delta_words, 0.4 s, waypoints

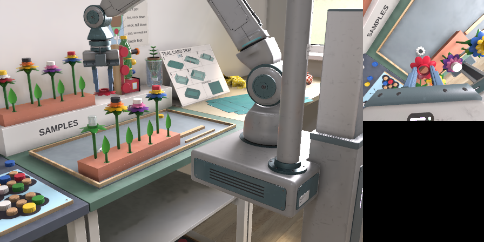R -257 255 1192, 1 100 0, 99 -1 13, 33. Base. Camera 1267, 0 30 95, 100 1 0

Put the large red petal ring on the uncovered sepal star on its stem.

R left 17 up 7 near 118 cw 3 close 2 B500500500
